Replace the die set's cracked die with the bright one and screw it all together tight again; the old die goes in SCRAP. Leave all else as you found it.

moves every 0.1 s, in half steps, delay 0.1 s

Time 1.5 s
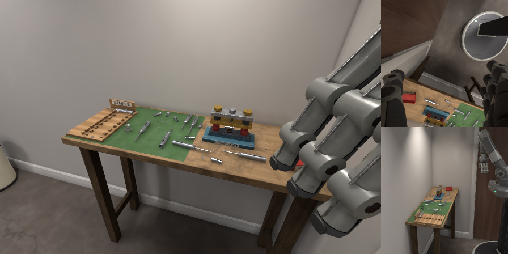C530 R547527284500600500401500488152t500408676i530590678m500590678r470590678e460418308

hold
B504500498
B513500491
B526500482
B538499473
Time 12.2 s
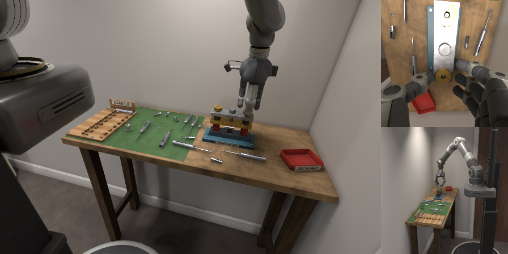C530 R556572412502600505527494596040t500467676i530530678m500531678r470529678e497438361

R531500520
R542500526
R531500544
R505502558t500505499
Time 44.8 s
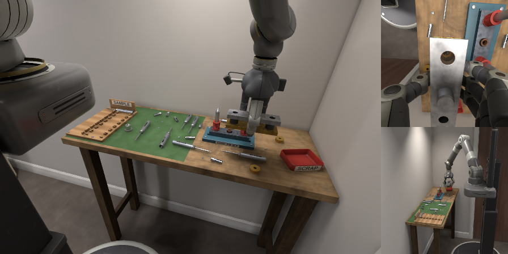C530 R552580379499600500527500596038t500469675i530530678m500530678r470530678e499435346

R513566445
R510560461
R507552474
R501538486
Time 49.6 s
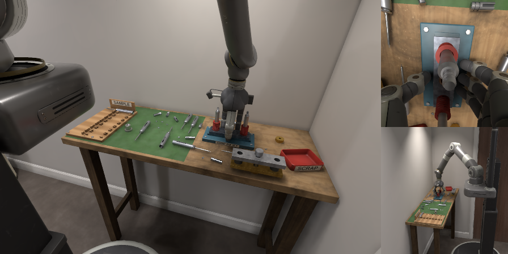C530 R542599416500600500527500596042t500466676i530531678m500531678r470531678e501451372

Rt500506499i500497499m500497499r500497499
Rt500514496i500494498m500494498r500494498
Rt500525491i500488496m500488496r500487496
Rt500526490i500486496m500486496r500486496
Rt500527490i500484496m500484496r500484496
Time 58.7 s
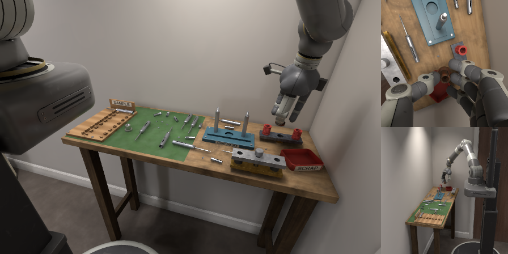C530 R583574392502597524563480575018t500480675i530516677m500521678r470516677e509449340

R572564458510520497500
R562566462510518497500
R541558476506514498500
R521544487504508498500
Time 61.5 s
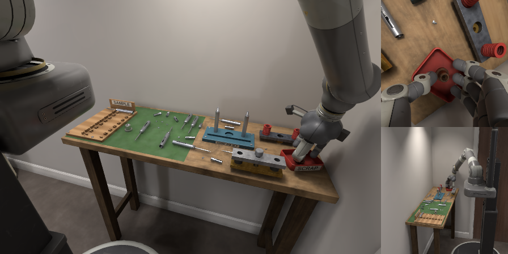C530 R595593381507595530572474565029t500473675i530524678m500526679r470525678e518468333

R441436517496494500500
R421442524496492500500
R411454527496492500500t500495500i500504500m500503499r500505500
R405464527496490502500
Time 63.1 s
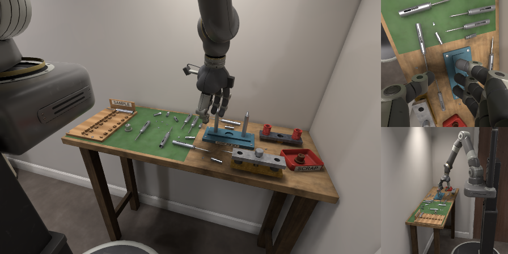C530 R514574404501598518551484584037t500469675i530529678m500529678r470529678e482421354

R400502530496490500500
R400504530494490500500
R400508532494490500500
R400510532496490498500
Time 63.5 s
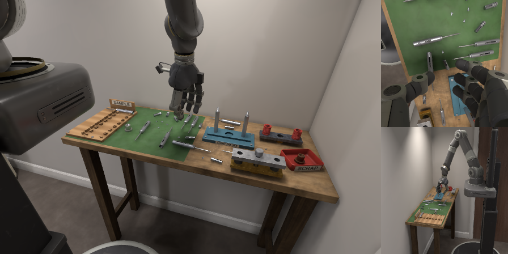C530 R492575411501599515544487589037t500469675i530529678m500529678r470529678e471417364

R400510530496490498500
R400512530496490498500
R402514530496490498500
R399518528494490500500
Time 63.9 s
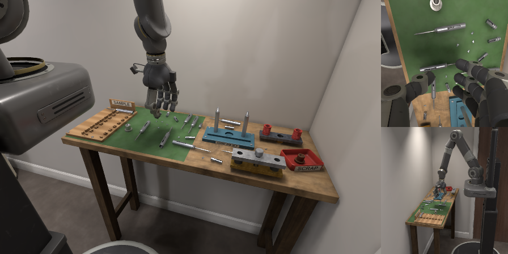C530 R470578418501599512537489592037t500469675i530529678m500529678r470529678e457417377

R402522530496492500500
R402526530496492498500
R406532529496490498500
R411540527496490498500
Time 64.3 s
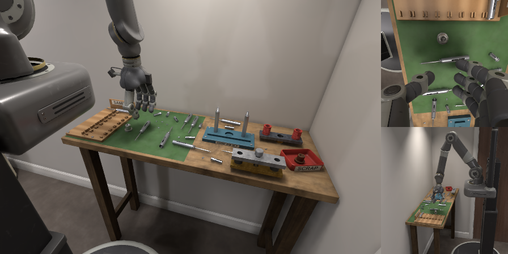C530 R448584424502600508531492595037t500469675i530529678m500529678r470529678e441421390

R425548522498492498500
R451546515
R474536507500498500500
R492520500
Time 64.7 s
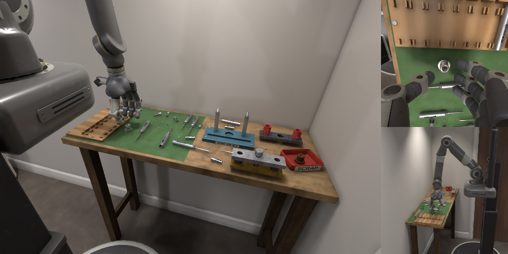C530 R436594427502600506527493596037t500469675i530529678m500529678r470529678e431428400

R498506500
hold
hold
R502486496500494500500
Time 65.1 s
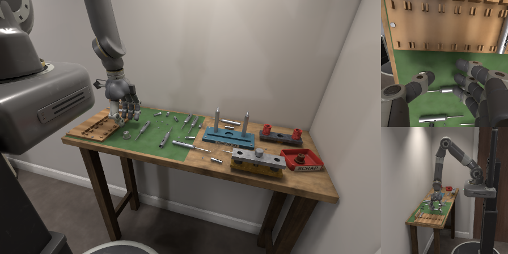C530 R436594427502600507527493596037t500469675i530529678m500529678r470529678e431429401

R504476492500488500500
R503478488500482500500
R503488484500478500500
R503494484500476500500
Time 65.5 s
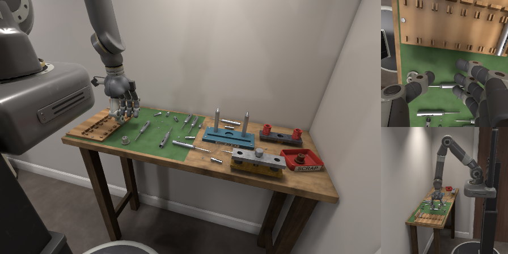C530 R437590425501600507513492599037t500469675i530529678m500529678r470529678e433425397

R503498484500474500500
R503504484498474500500
R503510484498476500500
R505514484500476502500
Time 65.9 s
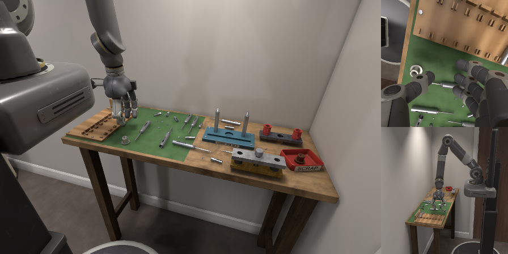C530 R438591421500600507495493600037t500469675i530529678m500529678r470529678e436425396

R505518484500476502500
R503528484500478500500
R501536486500480500500
R500536492500486500500
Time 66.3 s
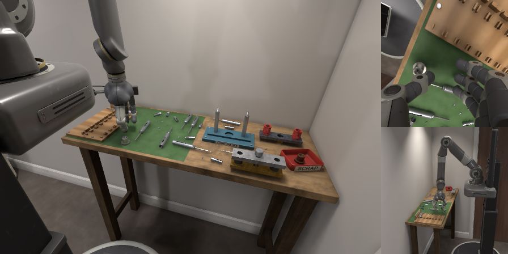C530 R438598418498600507477493597037t500469675i530529678m500529678r470529678e439430400

R504528496500494500500t500503501i500496500m500495500r500496500
R502516498t500511501i500488500m500488500r500488500
R500506498
R500502500t500503499i500499499m500498499r500499499
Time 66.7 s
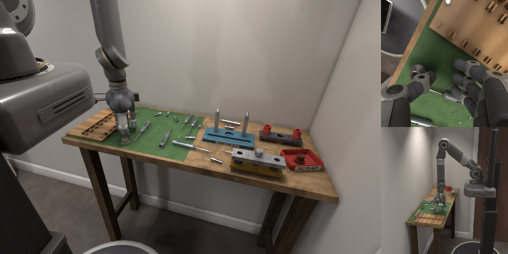C530 R438601417498600507476493597021t500476676i530521678m500520678r470521678e439433404

Rt500506498i500497499m500496499r500497499
Rt500502499i500499500m500499500r500499500
Rt500505499i500496500m500496500r500496500
Rt500506498i500496499m500496499r500496499
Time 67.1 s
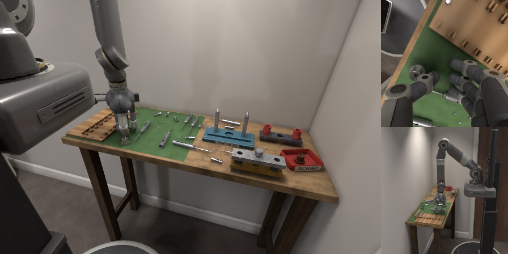C530 R438601417498600507476493597014t500480675i530518678m500517678r470518678e439434404

Rt500507498
Rt500499502i500500501m500501501r500500501
Rt500498501i500501501m500500501r500501501
R500498500t500496502i500502501m500502501r500502501
R500484500500498500500t500498501i500500501r500500501
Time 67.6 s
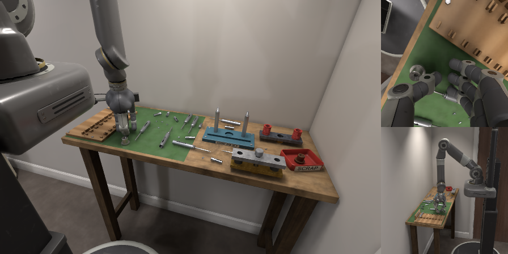C530 R438601417498600507476493597012t500482675i530518678m500516678r470517678e439433404

R500468496500496500500t500494501i500504500m500505500r500504500
R503460486498490500500t500488500i500511500m500512500r500512500
R505464478498484502500
R505472476498478502500i500508500r500508500
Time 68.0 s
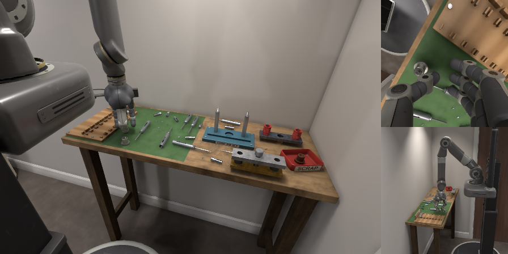C530 R439594416498600506470494595026t500475676i530524678m500524678r470524678e442427396

R506480472496476502500t500496500
R504488472496478502500
R506494472496478502500
R507502474496476502500
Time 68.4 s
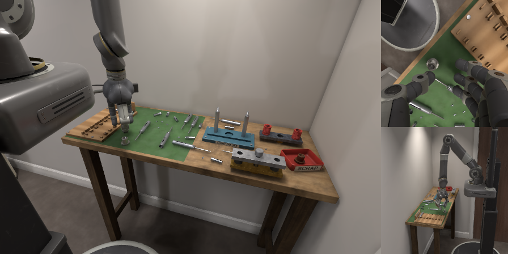C530 R440590409495600503452495588036t500469676i530529678m500529678r470529678e446424392

R505508474496478502500
R503516480496484500500
R503520486498490500500
R502516494
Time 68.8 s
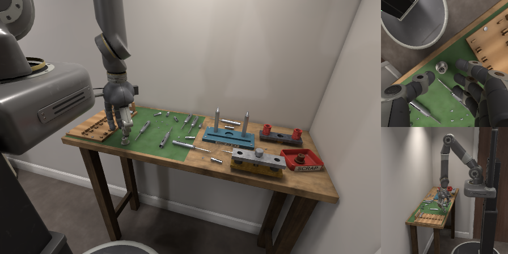C530 R441593404494600500441496581036t500469676i530529678m500529678r470529678e449426394

hold
hold
hold
R498514500
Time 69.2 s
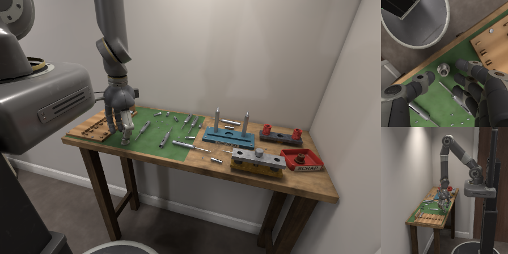C530 R441594404494600500441496581036t500469676i530529678m500529678r470529678e448427395

R498526498
R500530500
R500526500t500504500i500496500m500495500r500496500
R502516500t500511500i500488500m500488500r500488500
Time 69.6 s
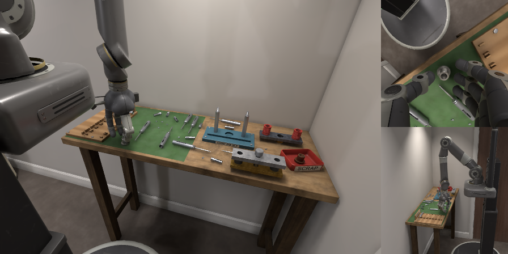C530 R441600404494600500441496581035t500469676i530529678m500528678r470528678e447432401

R500508500t500503500i500498500m500498500r500498500
Rt500502500i500498500m500497500r500498500
Rt500505500i500495500m500496500r500495500
Rt500505500i500495500r500495500
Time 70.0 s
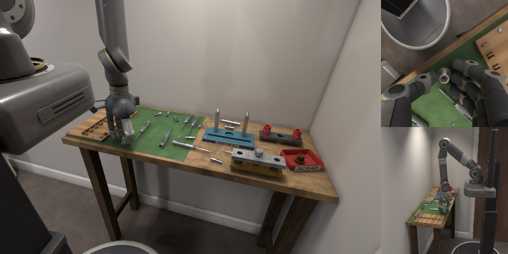C530 R441601404494600500441496581025t500474676i530524678m500523678r470524678e447433402

Rt500505500i500495500r500495500
Rt500501499i500500499m500499499r500500499
Rt500503498i500499499m500497498r500499499
Rt500506497i500498499m500495498r500498499
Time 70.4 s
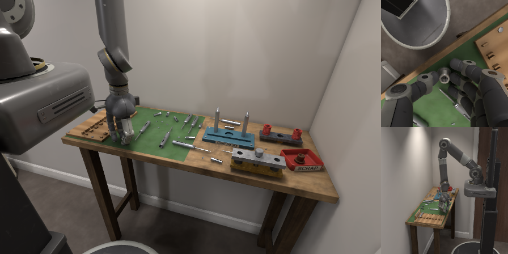C530 R441601404494600500441496581019t500478676i530519678m500520678r470519678e447433402

hold
R502496500t500506498r500498499
R508480500498502500500m500494498
R516462501498504500500i500499500r500499500
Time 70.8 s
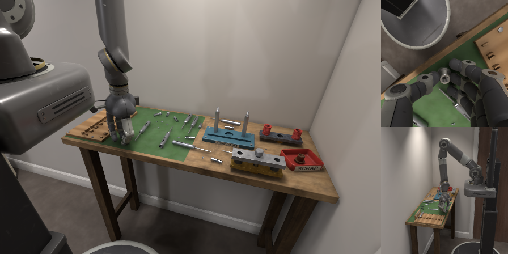C530 R441599404494600499442497581018t500480675i530517677m500521678r470516677e448432400

R536446504500508500500m500493498
R556438507500514500500
R573438508500518500500r500499500e557456413
R581442509500522500500i500499500e549464415
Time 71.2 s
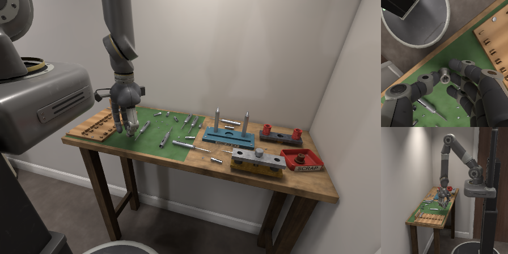C530 R451588405494600500448497585018t500480675i530516677m500521679r470516677e458421383

R585446511500524502500e546472419
R593448511500524502500e538480426
R597452511500524500500e531486438
R597456513500524500500
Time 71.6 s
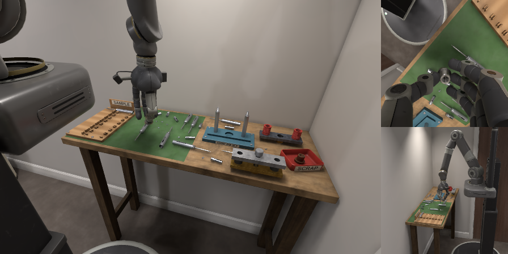C530 R473575407494600501467497594018t500480675i530515677m500521679r470515677e467416367

R599458512500526500500
R601460512500526500500
R601464512500526500500
R603470512500526498500
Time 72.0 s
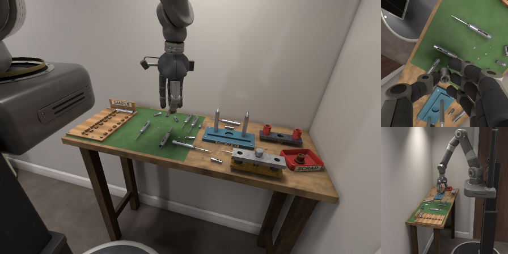C530 R492567410494600503483496598018t500480675i530515677m500521679r470515677e472416359

R605474512500526498500
R605478512500526498500m500492497
R605486512500528500500
R605494512500528500500
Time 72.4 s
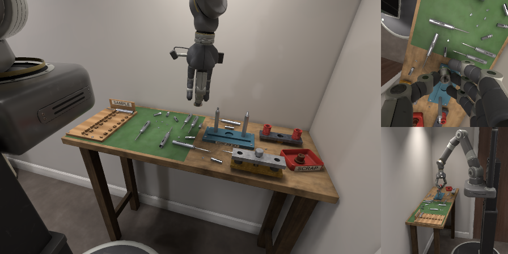C530 R518562413495600504506497600017t500480675i530515677m500520678r470515677e478420359

R605510512500526498500
R599528512500526498500
R577552510500520498500
R548576505502512498500
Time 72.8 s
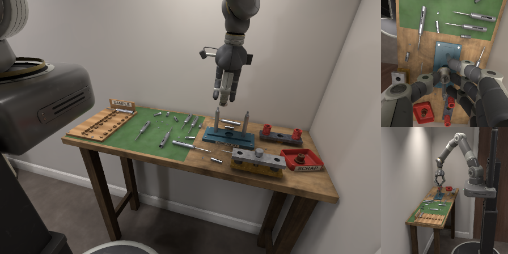C530 R539568415495600504525498597017t500480675i530515677m500520678r470515677e489431363

R522594503502506498500
R506600500
R498588500
R496564502
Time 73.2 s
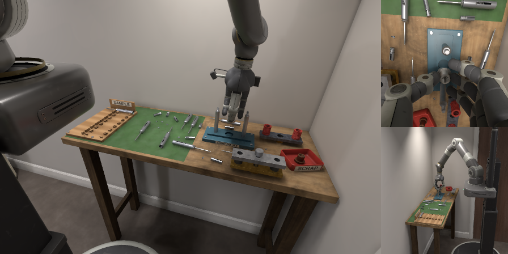C530 R542588415495600504528497596017t500480675i530515677m500520678r470515677e498444368

R498534500
R498512500
hold
hold
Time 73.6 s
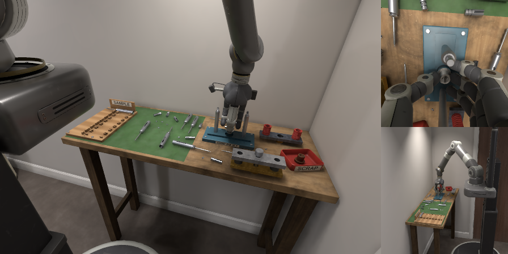C530 R542593416496600505527497596017t500480675i530515677m500520678r470515677e499447370

hold
R500504498504500498500
R500508496506500496500
R498512496506500498500
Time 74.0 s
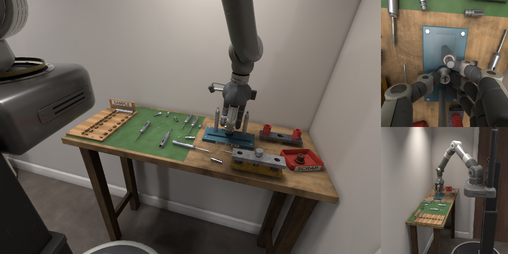C530 R542593415497600506527495596017t500480675i530515677m500520678r470515677e500447369

R498514498
R500514500502500500500
R500512500
hold
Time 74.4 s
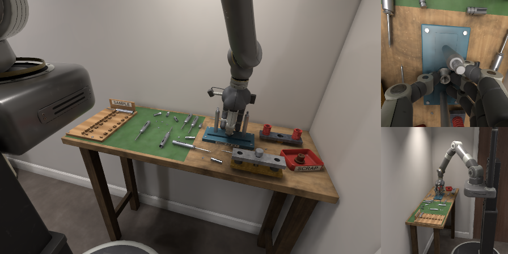C530 R542597415498600509527492596017t500480675i530515677m500520678r470515677e501448368

hold
hold
R500500500t500502500m500496499
Rt500499500m500499500
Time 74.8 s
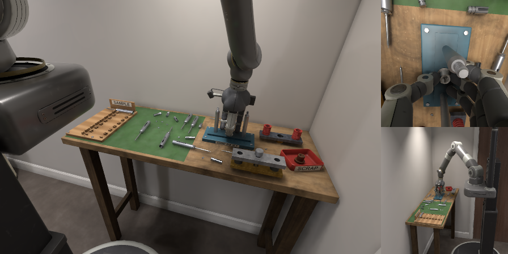C530 R542597415498600509527492596018t500479675i530515677m500520678r470515677e501449368

Rt500499500i500502500m500502500r500502500
Rt500497500i500503500m500503500r500503500
Rt500497500i500505500m500504500r500505500
Rt500494500i500509501m500505500r500509501
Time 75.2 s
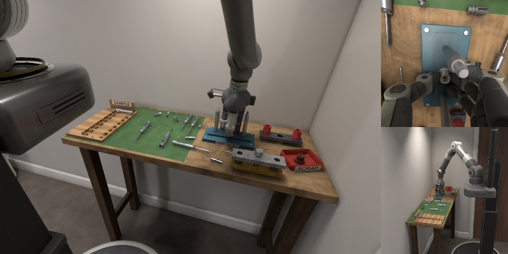C530 R542597415498600509527492596023t500477675i530518677m500523679r470518677e501449368

Ri500508501r500508501
Ri500506501r500506501
Rt500497500i500504500
Ri500502500r500502500
